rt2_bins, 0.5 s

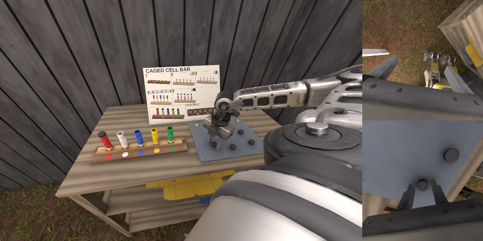R 260 -414 22, 0 0 -100, -100 3 0, 38. L 340 331 319, 0 0 -100, 0 -100 0, 110. Base. Head -44 38. Camera 102 -60 433, 57 -54 -62, -69 -72 0

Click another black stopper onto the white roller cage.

0 128 128 127 128 128 128 254 128 128 128 128 128 128 0 128 128 128 128 128
